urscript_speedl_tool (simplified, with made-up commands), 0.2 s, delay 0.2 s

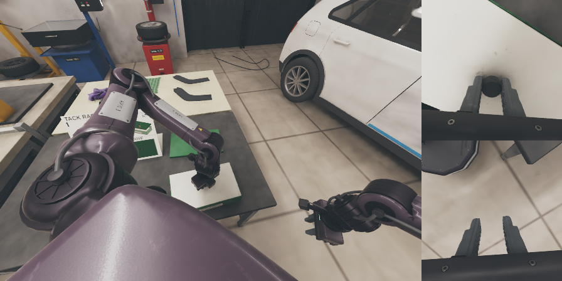R 354 587 82, 0 100 0, 33 0 94, 30. L -28 625 254, -7 100 7, 78 1 63, 25. Base. Head 36 50. Camera 720, 0 77 63, 100 0 0

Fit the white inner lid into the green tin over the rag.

right: speedl(in_tool([0.000, 0.000, 0.000, 0.00, 0.00, 0.00]), a=5)
right: rq_move(185)
left: speedl(in_tool([0.002, 0.000, 0.072, 0.02, -0.19, 0.00]), a=5)
left: rq_move(255)
set_base([0.000, 0.000, 0.00])
set_head([0.00, 0.00])
